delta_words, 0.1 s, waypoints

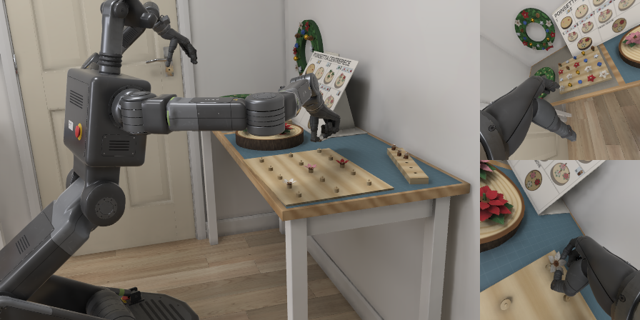R 240 456 1586, 0 100 0, 70 0 71, 15, tips 17 26 106, 17 68 107, 6 44 68, -10 41 61, -22 41 55. L -243 237 2045, 0 100 0, -85 0 -52, 96, tips 15 12 123, 21 -106 124, 4 -106 125, -13 -107 122, -28 -104 102. Base. Camera 501, -2 30 95, 100 5 0

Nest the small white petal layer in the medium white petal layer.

R left 4 up 2 away 4 tipaway 0 close 3t500503499i500498500m500500501r501499500l500499500 L down 1 away 1 tipaway 0 B500500500
